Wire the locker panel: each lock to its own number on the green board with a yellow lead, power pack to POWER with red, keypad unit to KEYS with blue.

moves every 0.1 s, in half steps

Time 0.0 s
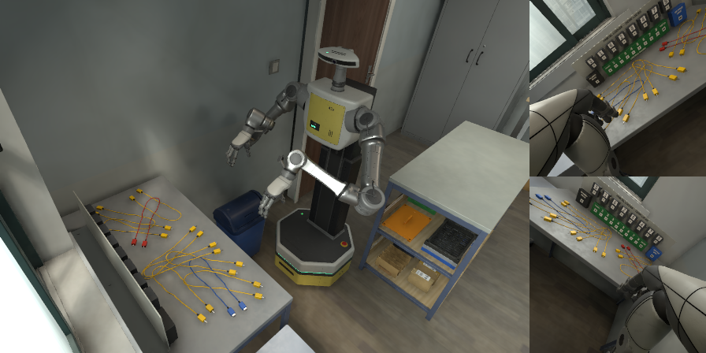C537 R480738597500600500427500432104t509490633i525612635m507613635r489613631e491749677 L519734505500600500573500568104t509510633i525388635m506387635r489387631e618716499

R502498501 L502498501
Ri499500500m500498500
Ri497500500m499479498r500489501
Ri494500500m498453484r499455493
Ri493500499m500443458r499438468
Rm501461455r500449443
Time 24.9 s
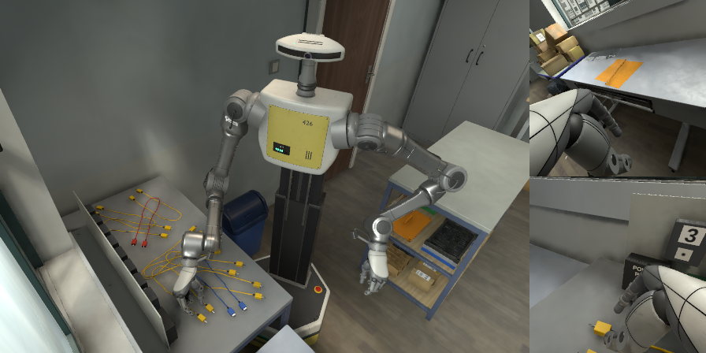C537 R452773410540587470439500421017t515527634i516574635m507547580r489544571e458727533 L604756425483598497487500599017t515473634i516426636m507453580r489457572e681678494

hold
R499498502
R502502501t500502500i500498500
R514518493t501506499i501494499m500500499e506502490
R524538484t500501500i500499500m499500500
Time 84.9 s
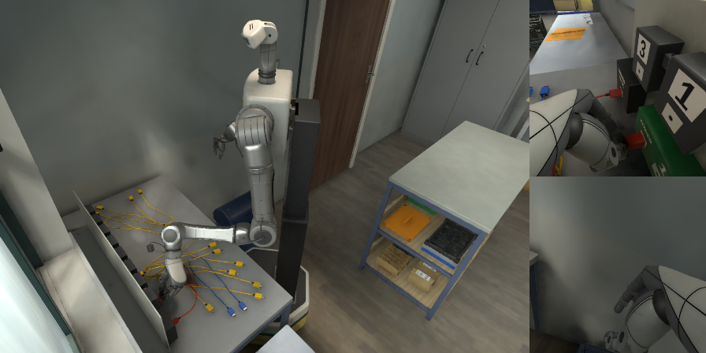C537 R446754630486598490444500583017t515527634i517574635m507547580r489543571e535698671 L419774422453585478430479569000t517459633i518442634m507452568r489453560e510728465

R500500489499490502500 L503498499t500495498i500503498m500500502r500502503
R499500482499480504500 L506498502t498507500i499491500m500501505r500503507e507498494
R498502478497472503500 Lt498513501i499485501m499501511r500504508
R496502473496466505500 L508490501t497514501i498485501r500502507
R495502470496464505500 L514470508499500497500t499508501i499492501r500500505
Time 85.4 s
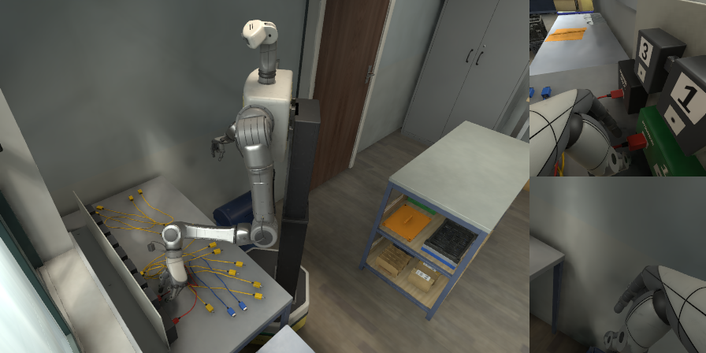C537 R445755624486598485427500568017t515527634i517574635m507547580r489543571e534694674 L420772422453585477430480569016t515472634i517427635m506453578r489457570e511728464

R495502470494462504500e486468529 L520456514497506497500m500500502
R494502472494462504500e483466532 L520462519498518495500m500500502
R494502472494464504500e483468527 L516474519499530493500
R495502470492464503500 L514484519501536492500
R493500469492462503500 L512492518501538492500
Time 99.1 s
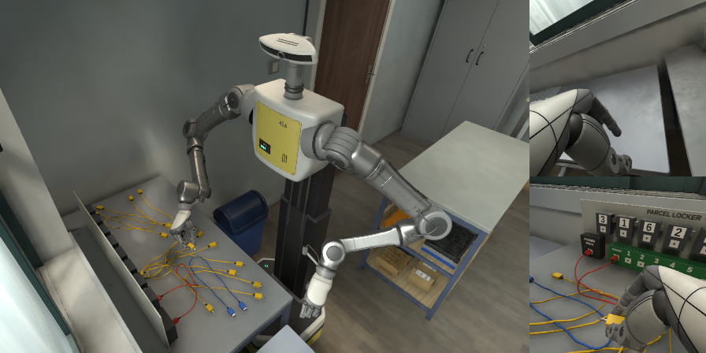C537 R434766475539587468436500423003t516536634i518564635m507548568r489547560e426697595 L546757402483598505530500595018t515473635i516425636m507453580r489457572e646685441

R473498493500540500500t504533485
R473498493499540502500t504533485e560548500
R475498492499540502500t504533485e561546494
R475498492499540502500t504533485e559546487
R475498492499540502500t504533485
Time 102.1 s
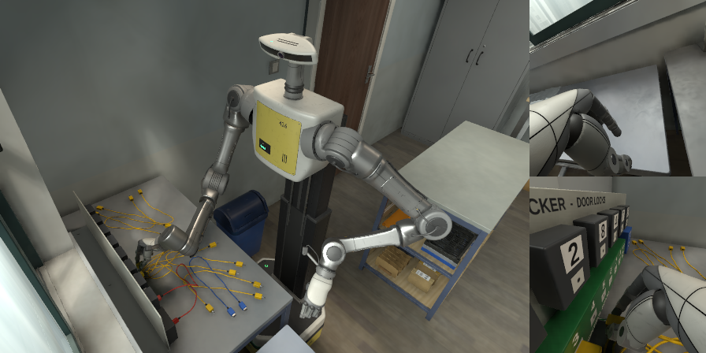C537 R388772456462587468436500577003t516536634i518564635m507548568r489547560e458724532 L546757402483598506530500595018t515473635i516425636m507453580r489457572e646685441

Rt505522492i503479491m500501499
R499498502t504515495i501485495r500500499
R494500498497502501500t504515495
R491500494497502503500t504516495
R494498493499502504500t504515495m500500501r500500501
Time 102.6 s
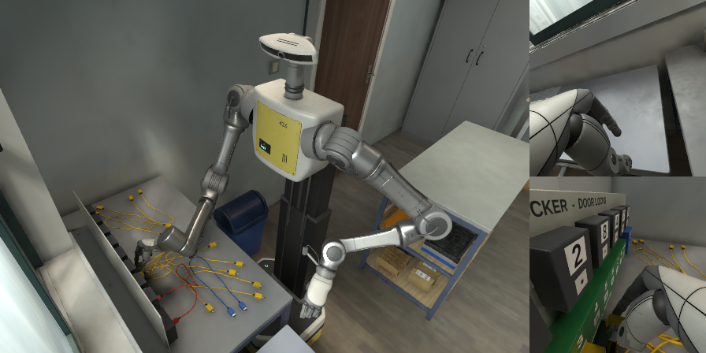C537 R387772455461586467436500577004t516536634i517565636m507549567r489547559e457724531 L546757402483598506530500595018t515473635i516425636m507453580r489457572e646685441

R495498496
R494498498
R496498499
R497498501
hold
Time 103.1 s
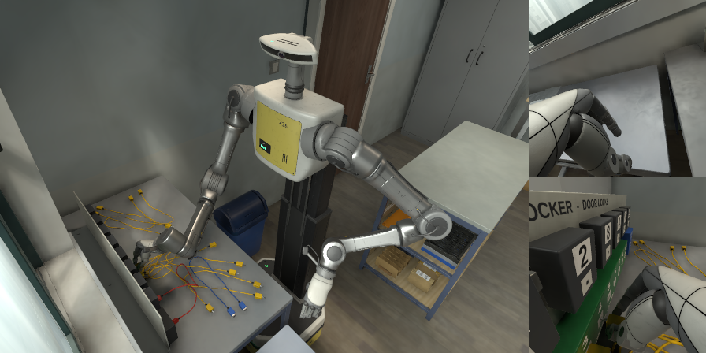C537 R385772454460586468437500577004t516536634i517565636m507549567r489547560e457723530 L546757402483598506530500595018t515473635i516425636m507453580r489457572e646685441

hold
Rt504516495i503482493
R497500501t504515496i503483494
R494500498t504520494i504479492
R490500492t504519494i503481493
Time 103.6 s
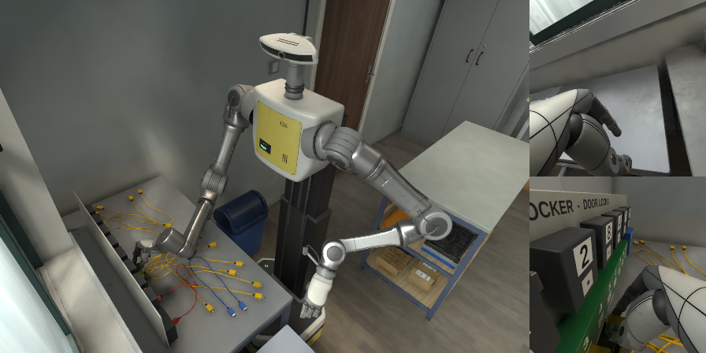C537 R385772454460586468437500578004t516536634i518564636m507549567r489547560e457723529 L547757402483598505530500595018t515473635i516425636m507453580r489457572e646685441

R487500488t504522492i503478491
R484502487t505526490i505474489e484492487
R483502489t505529488i506471487e484492487
R482500486t506532486i507468484e486490486
R484500487t504535484i507465482
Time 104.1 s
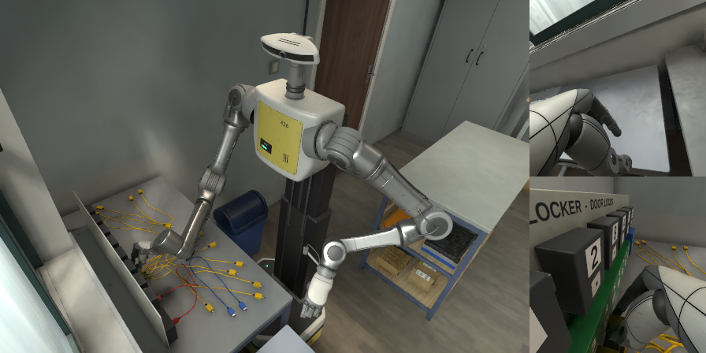C537 R384772452460586468437500578004t516537634i517564636m507549567r489547560e454722527 L547757402483598505530500595018t515473635i516425636m507453580r489457572e646685441

Rt504535484
R494500498t504535484
R497498501t504534484
Rt504535484
R498500499t504535484
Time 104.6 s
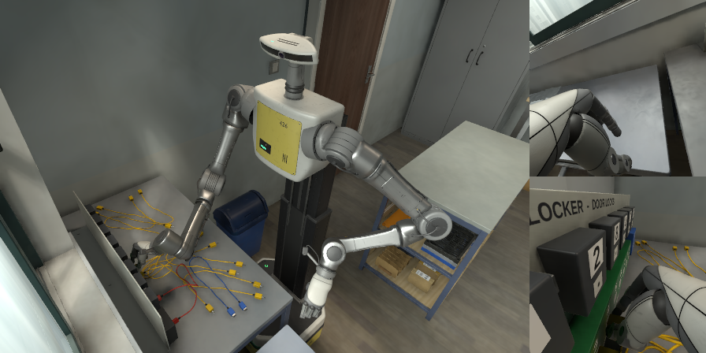C537 R383773452460586468437500577003t516537634i517564636m507549567r489547560e454722527 L546757402483598506530500595018t515473635i516425636m507453580r489457572e646685441

Rt504535484
Rt504534484
Rt503527489i505472488
R499498502t501509497i502490497
R501498503t500499500i500501500
R501500503
R503496503
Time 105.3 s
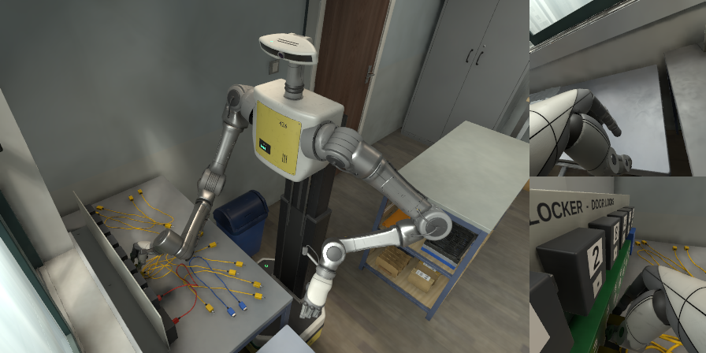C537 R383772452460586468437500577007t516535634i517567636m507549568r489547560e454722527 L546757402483598506530500595018t515473635i516425636m507453580r489457572e646685441

R513476510498498499500t500499500i500500499
R526458515498494499500t500498500i500502500
R547464512500482500500t499494500i499505499m500498503r500499503
R562484506500470500500t499493500i499507500m500499504r500497506
R571494500500464500500m500499507r500497507e517516561
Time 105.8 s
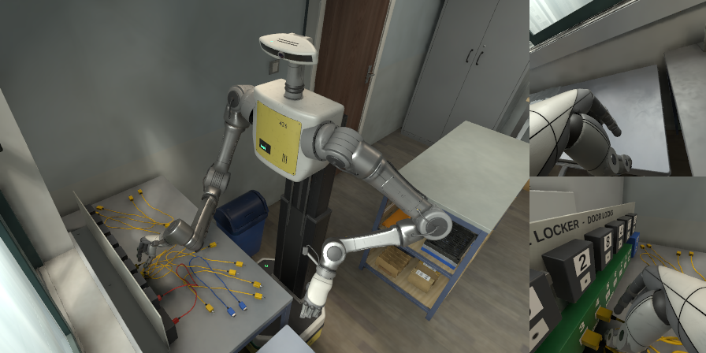C537 R394766453466586461425500567015t515529634i516573635m507548571r489544565e459725536 L547757402483598506530500595018t515473635i516425636m507453580r489457572e646685441

R572496499500462500500m500500504r500498507e501508563
R569500500500462500500m500497505e495504561
R569500500500460500500m499498504r500500503e500504558
R572498499500460500500e503504553
R572498497501460498500m500501502
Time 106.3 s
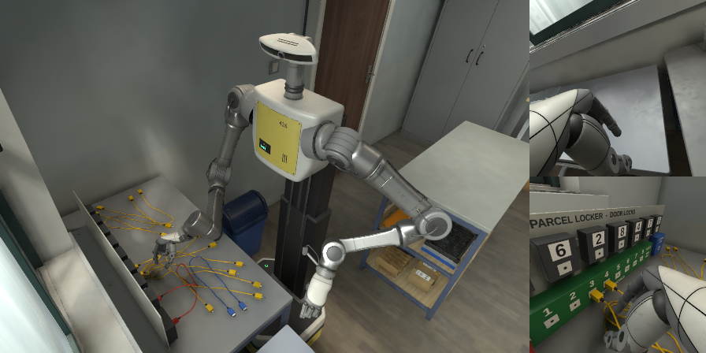C537 R412766452479586453409499540016t515527634i516574636m507545578r489543571e459727551 L546757402483598506530500595018t515473635i516425636m507453580r489457572e646685441

R570498498499462497500
R570498498498462499500m500501502
R570498498500462500500e490494541
R570498498500460500500
R568496497501460498500m500501501
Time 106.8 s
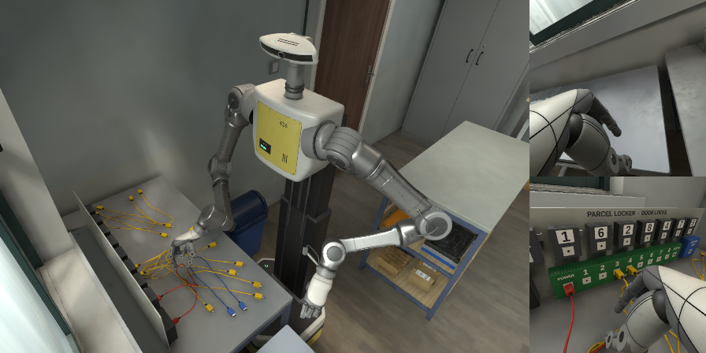C537 R433765450498586449400499503017t515527634i516575636m507546580r489543571e458726562 L546757402483598506530500595018t515473635i516425636m507453580r489457572e646685441

R568496497499462497500
R568496497498462499500
R568498497500462500500e477490521
R571498496500460500500e471488514
R569496495499460497500e472488510
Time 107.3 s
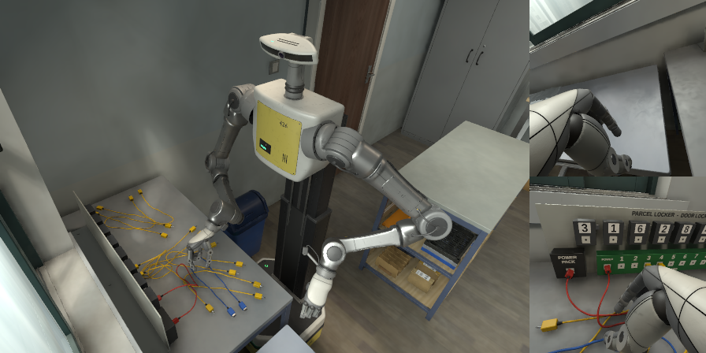C537 R452765449515586452405499469017t515527634i516575636m507547580r489543571e454724568 L546757402483598506530500595018t515473635i516425636m507453580r489457572e646685441

R569496495501462498500e474490505
R569496495500462500500
R569498495500460500500
R569496495499460497500
R569496493501462498500e468488483
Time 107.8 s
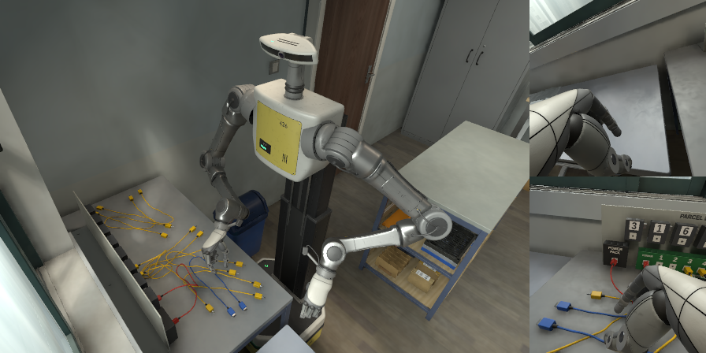C537 R469764447530586459419500441017t515527634i516575636m507547580r489543571e448722567 L546757402483598506530500595018t515473635i516425636m507453580r489457572e646685441

R569496493500462500500e468488477
R569496493500460500500e468488472
R569496493501460498500e470490468
R569496493501462498500e470488462
R569498493498462499500e470488456
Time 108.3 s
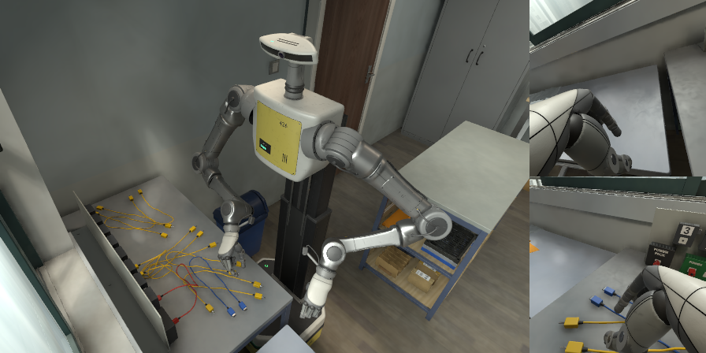C537 R490764446542587474447500415017t515527634i516575636m507547580r489543571e441719560 L546757402483598505530500595018t515473635i516425636m507453580r489457572e646685441

R568508493498462499500
R561522492500466500500
R538536496501480498500
R514544501501492498500
R501530503
